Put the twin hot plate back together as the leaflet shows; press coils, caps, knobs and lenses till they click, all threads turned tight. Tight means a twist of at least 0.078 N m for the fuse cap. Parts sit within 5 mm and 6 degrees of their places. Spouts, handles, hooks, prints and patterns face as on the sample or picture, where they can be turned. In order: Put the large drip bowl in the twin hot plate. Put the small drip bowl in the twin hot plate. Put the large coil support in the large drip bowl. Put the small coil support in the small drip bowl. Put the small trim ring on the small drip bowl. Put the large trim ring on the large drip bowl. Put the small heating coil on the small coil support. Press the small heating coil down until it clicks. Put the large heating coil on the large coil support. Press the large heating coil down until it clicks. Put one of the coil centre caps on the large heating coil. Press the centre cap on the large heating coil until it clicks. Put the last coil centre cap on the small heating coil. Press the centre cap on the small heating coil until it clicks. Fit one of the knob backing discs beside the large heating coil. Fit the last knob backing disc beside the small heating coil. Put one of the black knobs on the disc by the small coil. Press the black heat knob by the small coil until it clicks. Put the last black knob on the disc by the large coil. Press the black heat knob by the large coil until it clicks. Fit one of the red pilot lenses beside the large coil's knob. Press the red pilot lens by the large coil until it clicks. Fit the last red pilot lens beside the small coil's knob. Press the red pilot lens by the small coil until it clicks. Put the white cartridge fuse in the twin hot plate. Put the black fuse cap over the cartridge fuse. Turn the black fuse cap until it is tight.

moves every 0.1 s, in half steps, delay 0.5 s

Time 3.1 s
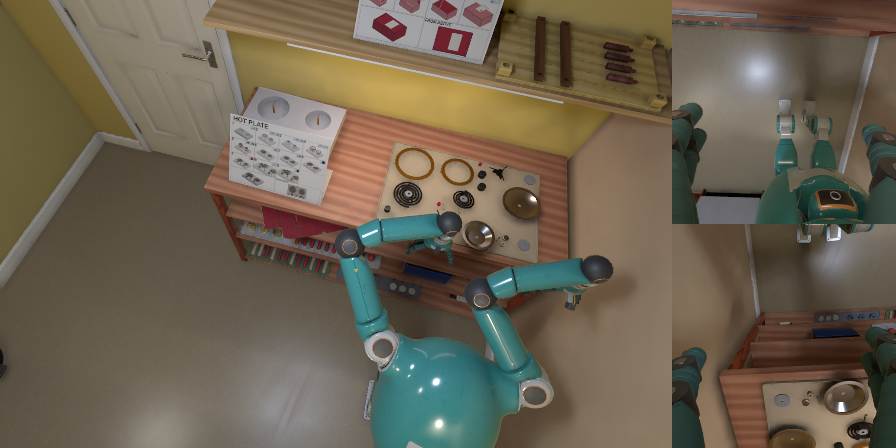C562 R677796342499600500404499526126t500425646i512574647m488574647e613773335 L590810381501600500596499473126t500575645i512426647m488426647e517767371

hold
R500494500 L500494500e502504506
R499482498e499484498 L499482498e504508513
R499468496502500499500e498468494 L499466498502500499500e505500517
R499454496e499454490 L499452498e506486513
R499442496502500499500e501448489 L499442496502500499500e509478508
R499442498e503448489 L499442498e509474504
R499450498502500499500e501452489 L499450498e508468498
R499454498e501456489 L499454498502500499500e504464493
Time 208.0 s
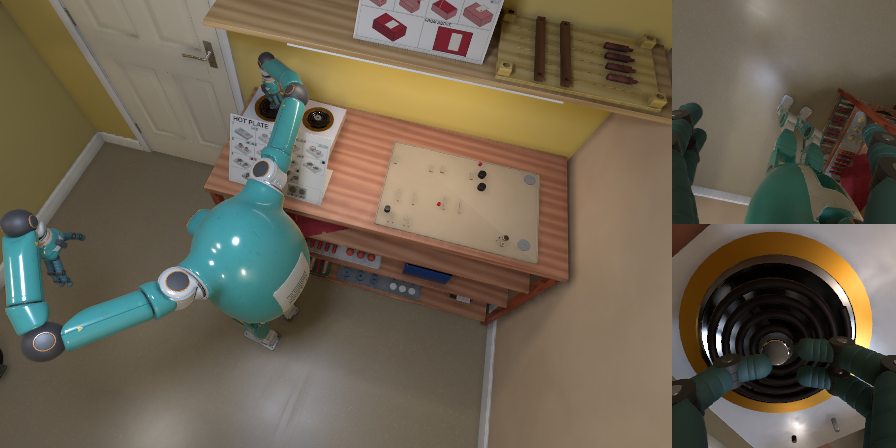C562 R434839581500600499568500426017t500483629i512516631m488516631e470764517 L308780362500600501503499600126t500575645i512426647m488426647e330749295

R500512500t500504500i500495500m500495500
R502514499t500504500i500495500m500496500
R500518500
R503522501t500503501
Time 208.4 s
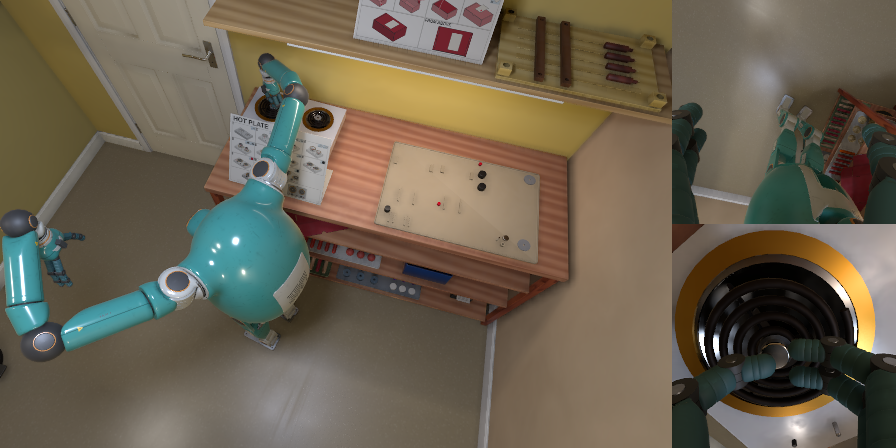C562 R434841581500600499568500426008t500486630i512511631m488510631e470765518 L308780362500600501503499600126t500575645i512426647m488426647e330749295

R503526501t500502502
R503530501t500502502
R502532499t500499503i500502502m500502502
R502536499t500499501i500500501m500500501
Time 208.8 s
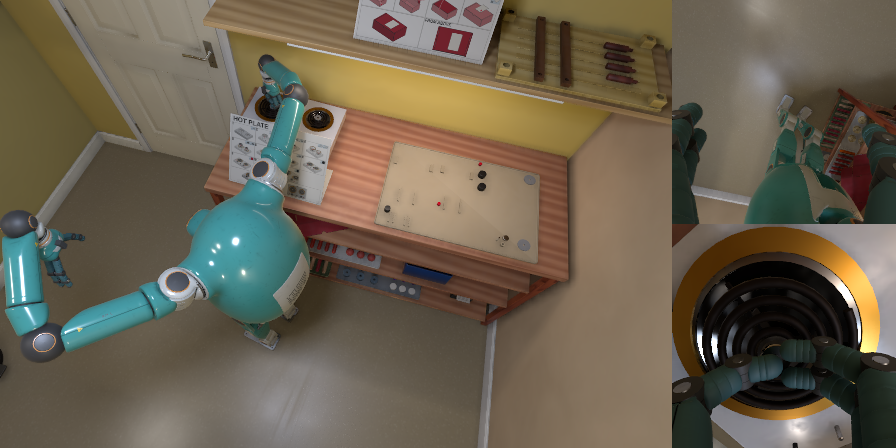C562 R434842581499600500568500426000t500491628i512504630m488505630e470765518 L308781361500600501503499600126t500575645i512426647m488426647e330749295

R502542499t500502500i500497500m500498500
R502542499t500504499i500496499m500496499
R500504507500500500500 L500500507
R500502507i500497501m500497501 L501498509
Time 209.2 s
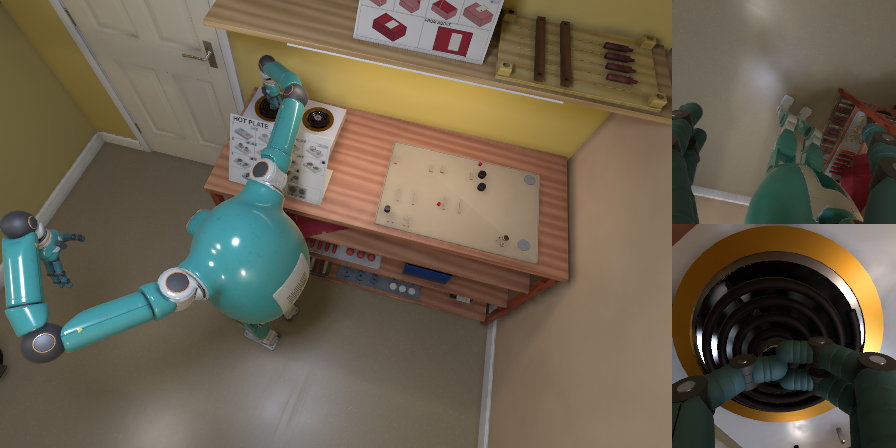C562 R434842581499600500567501426000t500494627i512503629m488503628e469766518 L308781361500600501503499600126t500575645i512426647m488426647e330749295

hold
hold
Ri500496499m500497500 L500500500
hold
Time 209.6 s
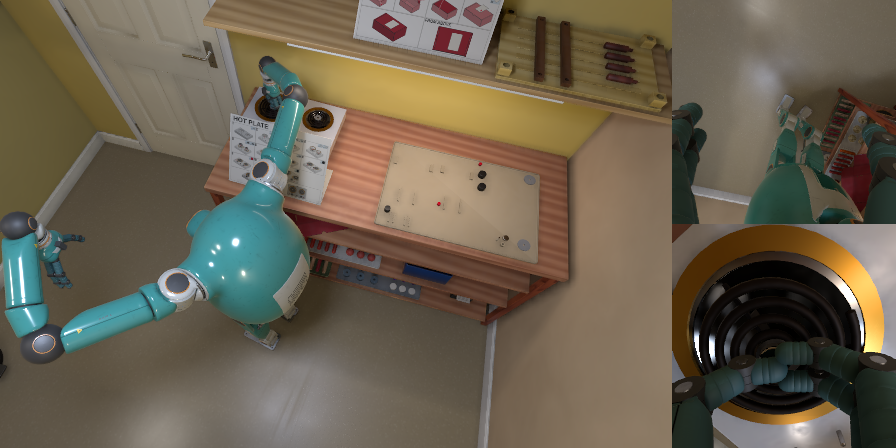C562 R434843581499600501567501426000t500494625i512502626m488502626e469766518 L308781361500600501503499600126t500575645i512426647m488426647e330749295

R499498503t500501499i500499500m500499500
R499486503t500492502i500509502m500509502
R498468497t500482503i500520502m500520502
R497450488t500480503
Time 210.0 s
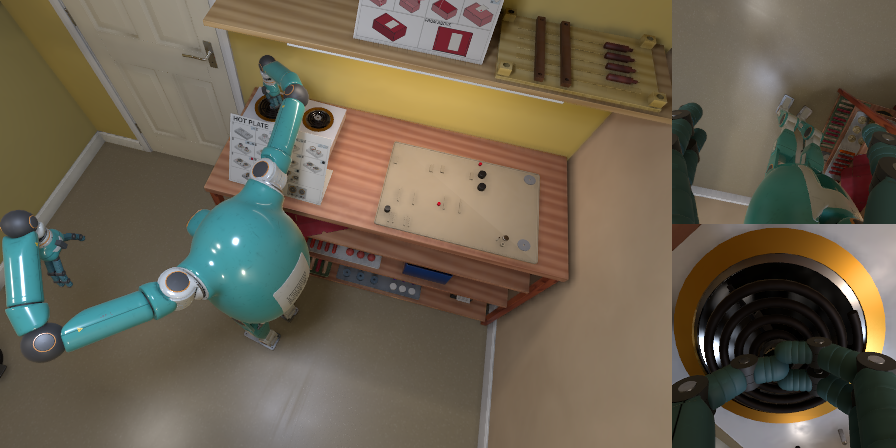C562 R434842582498600501567502426000t500495626i512502628m488502628e470765518 L308781361500600501503499600126t500575645i512426647m488426647e330749295

R493452476i500517501m500517501
R491472464
R489492460t500497500
R491500468
R495500480
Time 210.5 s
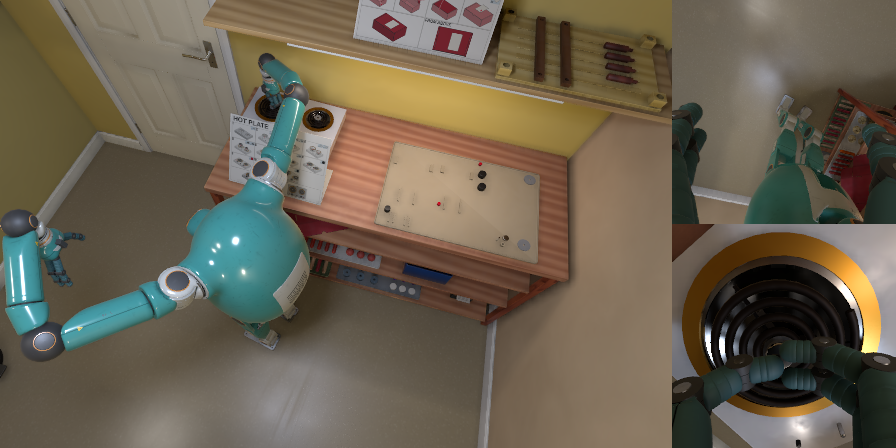C562 R434839582499600501567501426004t500488628i512509630m488509629e471764517 L308781362500600501503499600126t500575645i512426647m488426647e330749295

R497500490
hold
hold
hold
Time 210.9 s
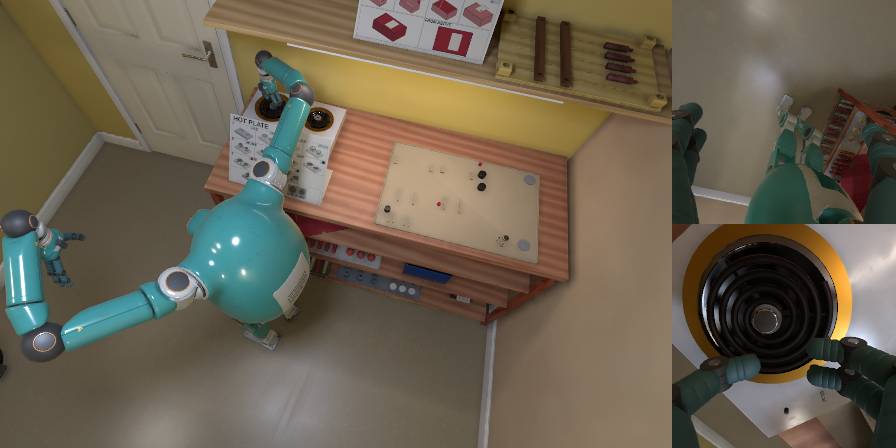C562 R432832575499600501567502426035t500473630i512525631m488525631e476761514 L308781362500600501503499600126t500575645i512426647m488426647e330749294

hold
hold
R503502501
hold
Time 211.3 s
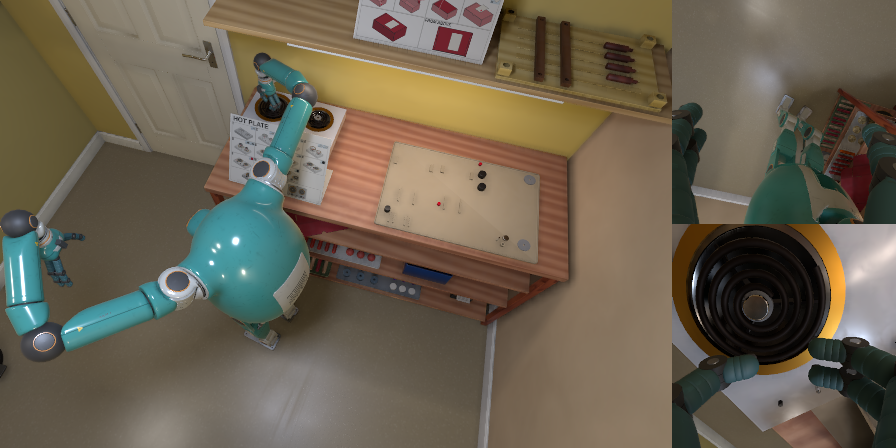C562 R431832572499600501567502426036t500473630i512526631m488526631e478760514 L308781362500600501503499600126t500575645i512426647m488426647e330749294

hold
R500502500
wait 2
B497498495
B491496485
R503500501498500501500 B484493474
B477490464
B471487455
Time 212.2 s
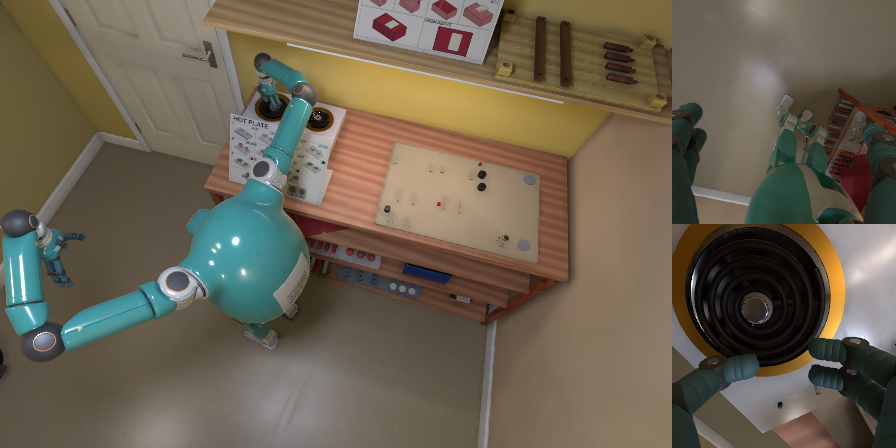C562 R432832572499600501567501426036t500473630i512526631m488526631e478760514 L308781362500600501503499600126t500575645i512426647m488426647e330749295

B467485447
B462484439
B458483432
B454481427
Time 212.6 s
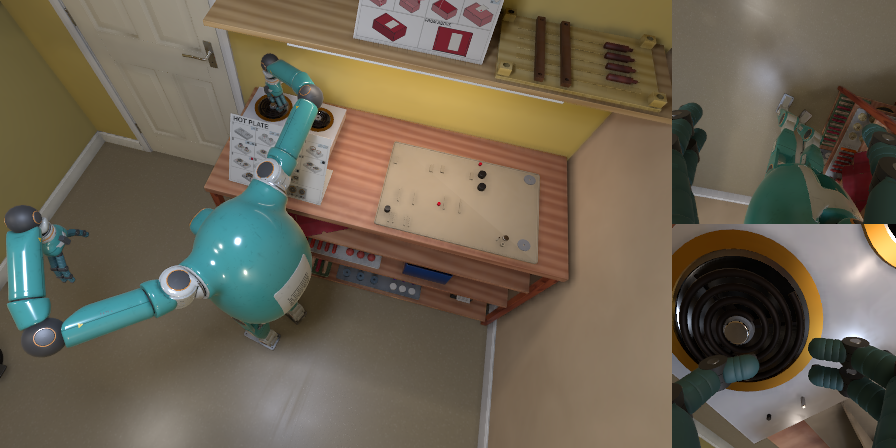C562 R443832572499600500564501423036t500473630i512526631m488526631e487760511 L310781366501600501507499600126t500575645i512426647m488426647e330749298

B452480424
B450480422
B450480420
B450480421
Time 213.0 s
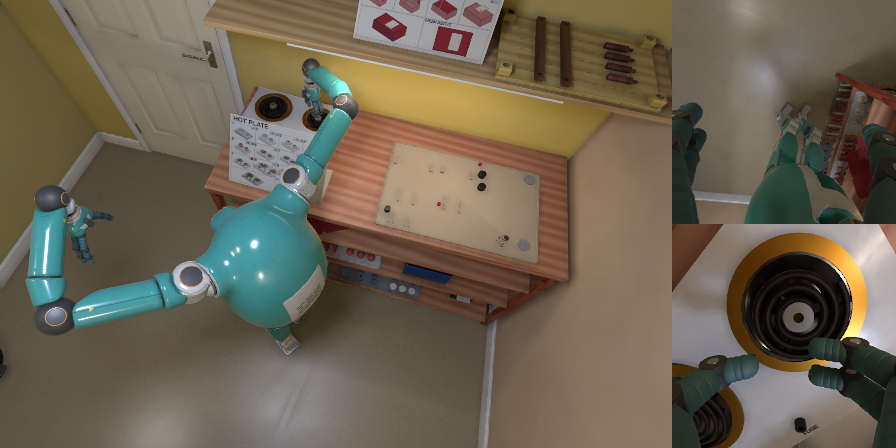C562 R487832565499600500552501414036t500473630i512526631m488526631e521760498 L324781383501600501523499597126t500575645i512426647m488426647e333749312

B451480423
B453481426
B457482431
B461484437
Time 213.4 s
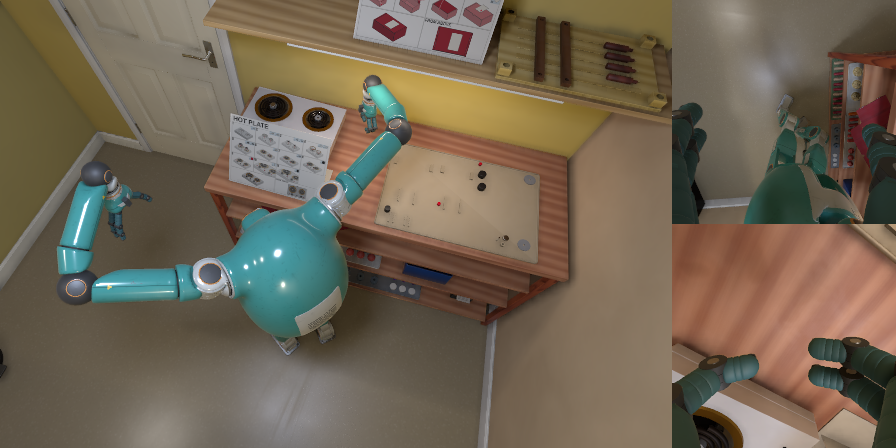C562 R548832542498600501531501405036t500473630i512526631m488526631e566760470 L349781402500600500544499590126t500575645i512426647m488426647e340749331

B465486444
B470487452
B477489462
B483492472
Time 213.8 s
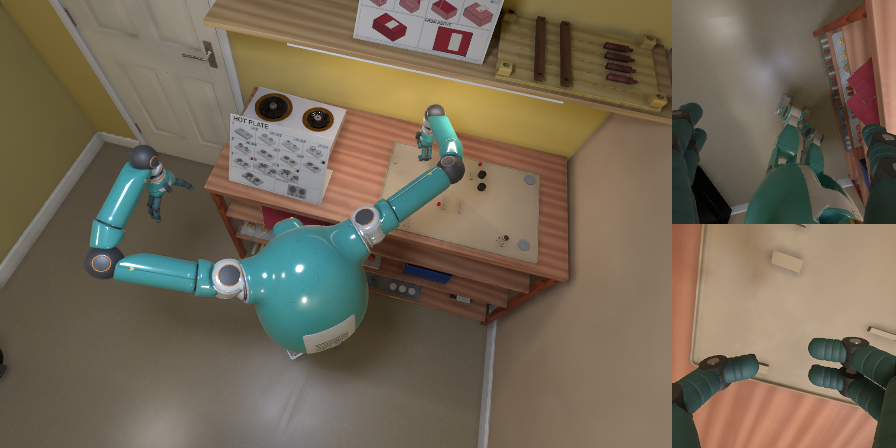C562 R604832505498600501508501400036t500473630i512526631m488526631e604760431 L377781415501600500564499577126t500575645i512426647m488426647e352749349

B489495482
B495498492
hold
hold
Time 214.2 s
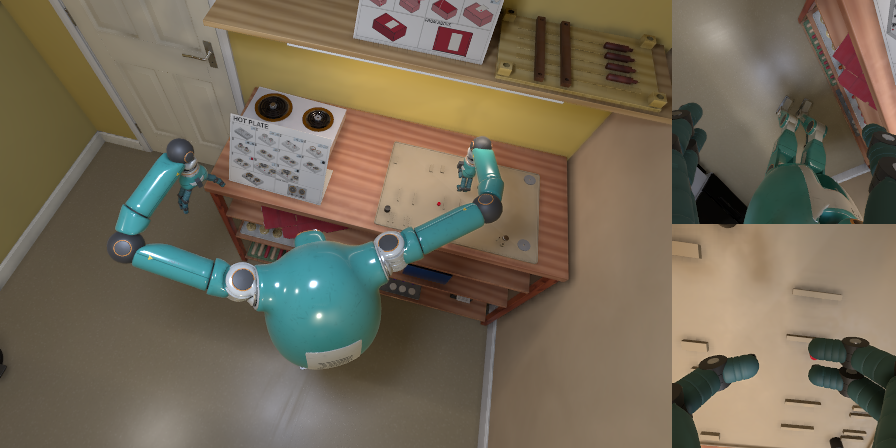C562 R638832470499600501490501400036t500473630i512526631m488526631e625760397 L399781420501600500576499565126t500575645i512426647m488426647e364749359

hold
hold
hold
hold
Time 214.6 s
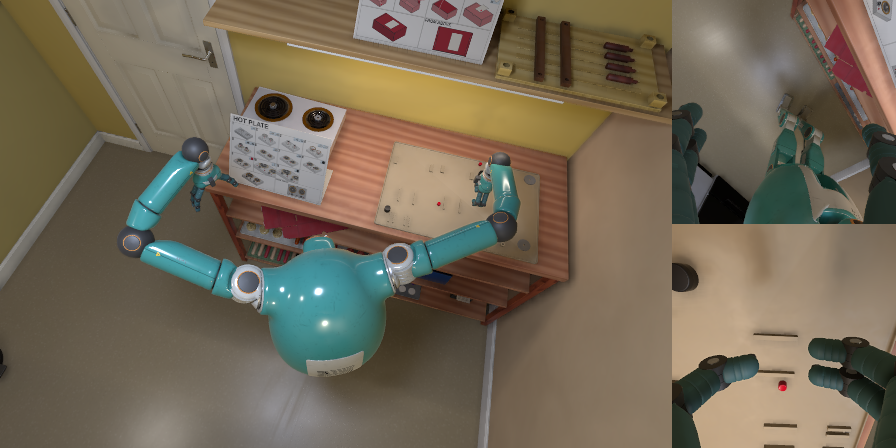C562 R649832456499600501484501401036t500473630i512526631m488526631e632760384 L407781421500600500580499560126t500575645i512426647m488426647e368749363

hold
R511496496500492500500
R526494488500482498500
R548494467500470498500
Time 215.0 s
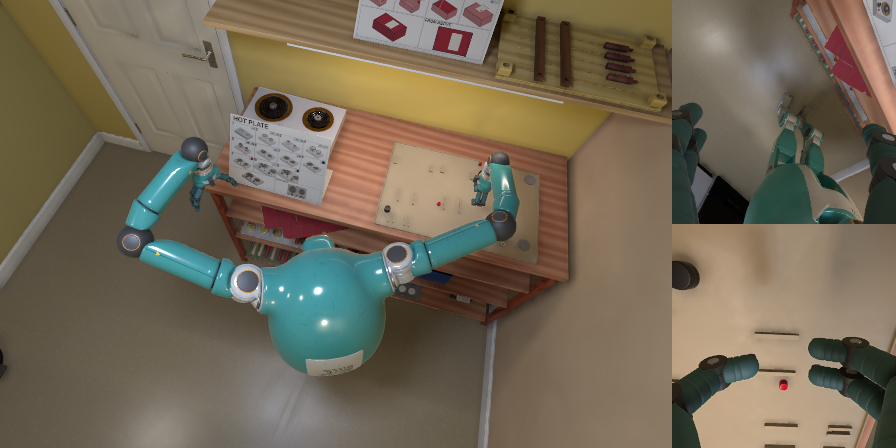C562 R648832457499600501485501401036t500473630i512526631m488526631e631760384 L407781422501600500580499560126t500575645i512426647m488426647e368749362

R563498447500460500500
R569500434498452502500
R569500432498444500500
R571502432498442500500
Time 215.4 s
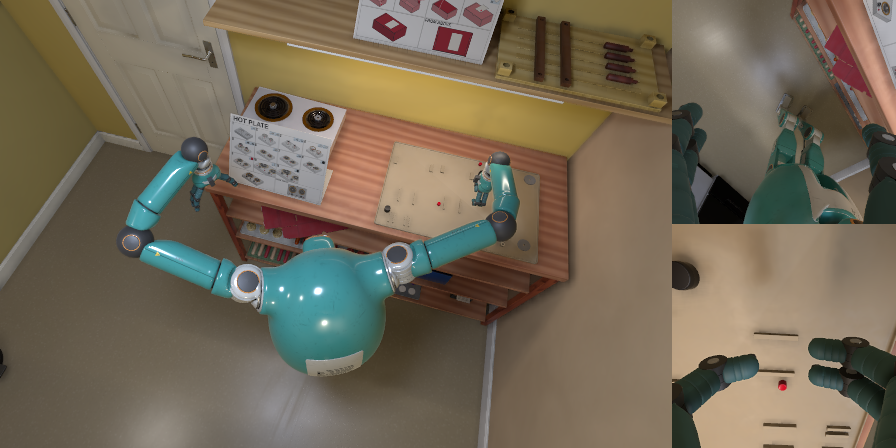C562 R649832457499600501487501401036t500473630i512526631m488526631e631760384 L407781421501600500580499560126t500575645i512426647m488426647e368749362

R573506432498444500500
R571524434498448500500
R566544437498456500500
R549558455500470500500
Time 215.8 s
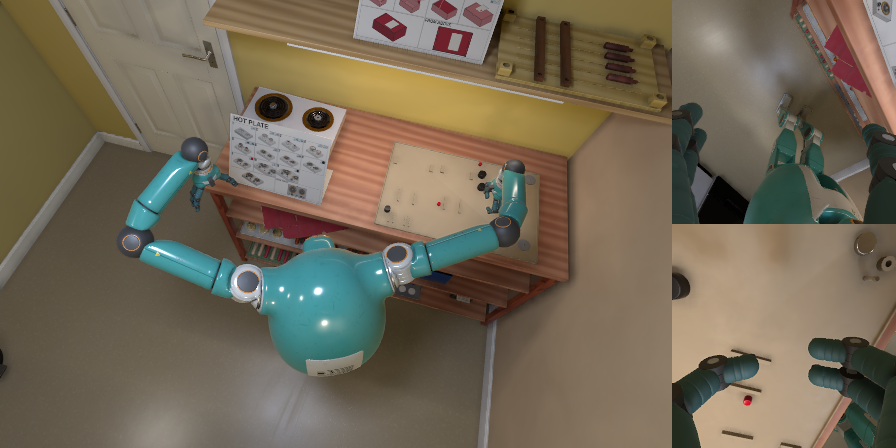C562 R661831447499600501515501401036t500473630i512526631m488526631e633759378 L407781421501600500580499560126t500575645i512426647m488426647e368749362

R531562472500484498500
R514554488
R503538496
R500520500
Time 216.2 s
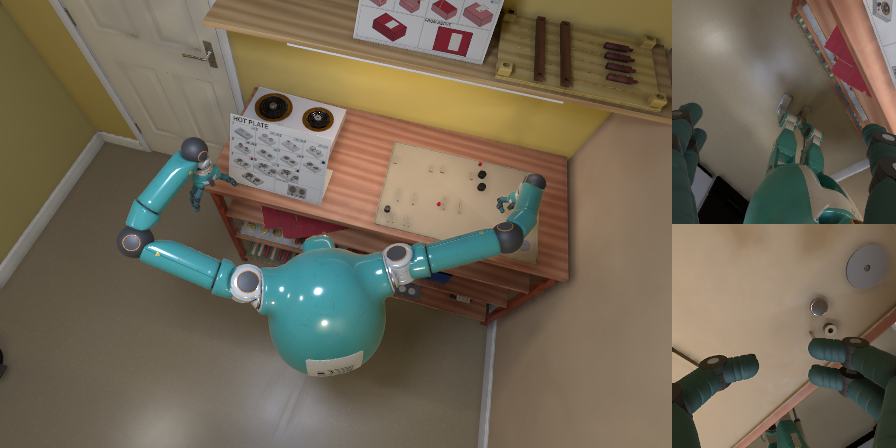C562 R677834432500600500553500415036t500473630i512526631m488526631e633759374 L407781421501600500580499560126t500575645i512426647m488426647e368749362

hold
R500500500
hold
hold
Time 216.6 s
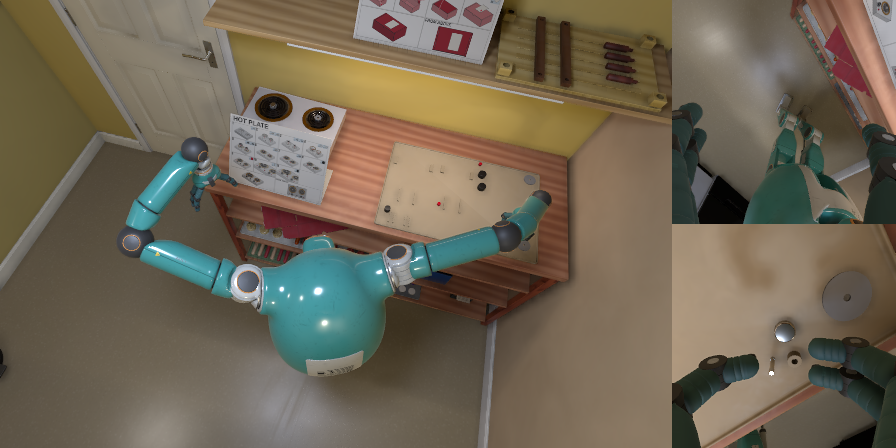C562 R685846425500600500565500424036t500473630i512526631m488526631e634762377 L407781421501600500580499560126t500575645i512426647m488426647e368749362

R500500500
hold
R498500502
hold
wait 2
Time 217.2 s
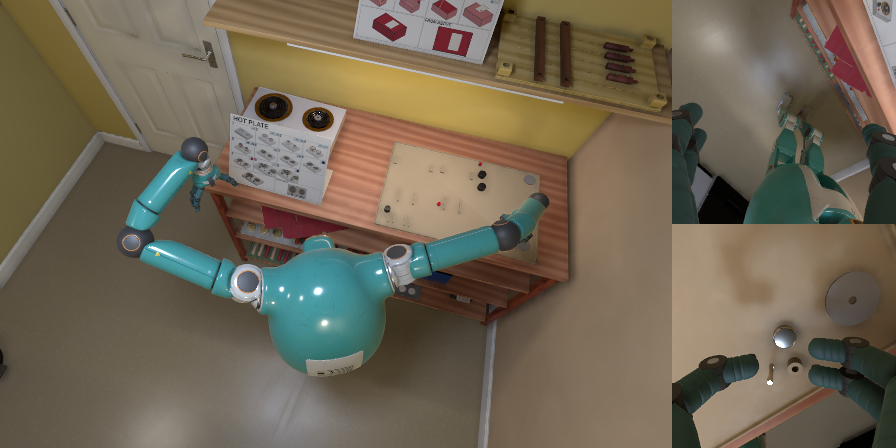C562 R685849425500600500565500424036t500473630i512526631m488526631e634762377 L407781421501600500580499560126t500575645i512426647m488426647e368749362

R502512500500494500500
R502526498500488500500
R500538500500486500500
R500542500500488502500
R502534500500492500500
R502524500500496500500
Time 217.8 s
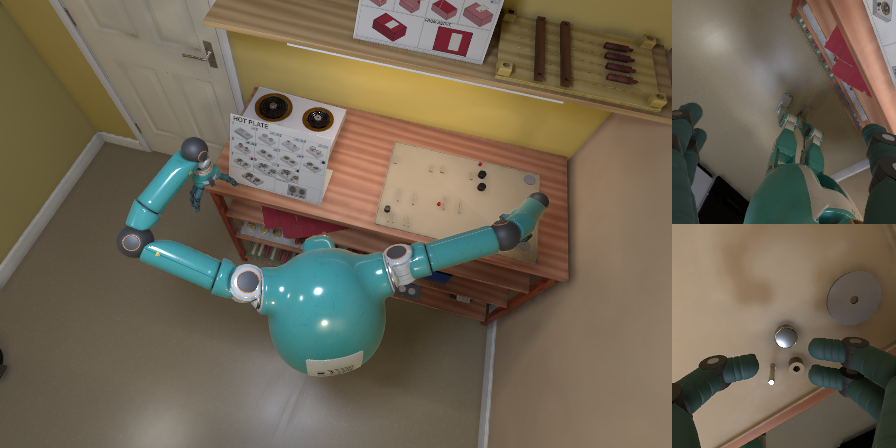C562 R684849425500600500565500424036t500473630i512526631m488526631e634762377 L407781421501600500580499560126t500575645i512426647m488426647e368749362

R500516500500498500500
R498512500
hold
hold
